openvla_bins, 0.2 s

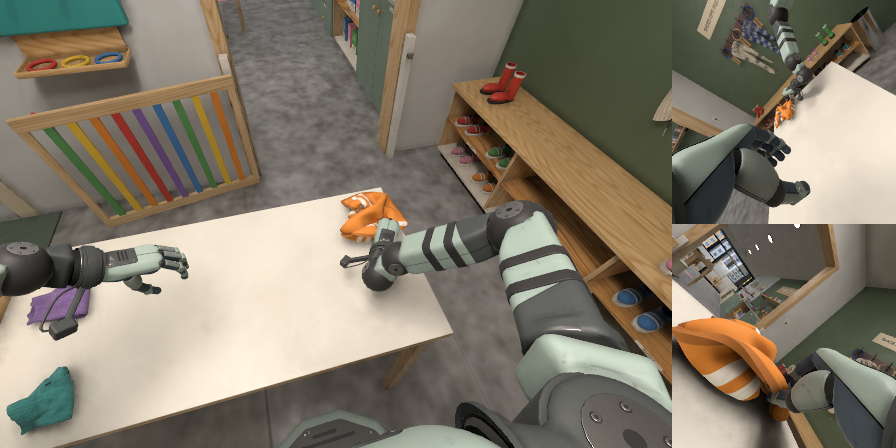R 132 17 829, 17 2 99, 24 -97 -2, 0, tips 13 32 106, 18 43 106, 1 42 106, -11 38 102. L -310 106 559, 13 52 84, -82 54 -21, 40, tips 13 -13 105, 18 -65 105, 3 -66 105, -11 -66 102. Base. Head -15 52. Camera 693, 0 -61 -79

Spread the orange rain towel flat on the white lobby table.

125 121 115 124 125 124 0 128 128 128 128 128 128 128 128 128 128 128 128 128 128 128 128 128 128 125 128 128 128 128 128 128 128 128 128 128 128 128 128 128 128 128 128
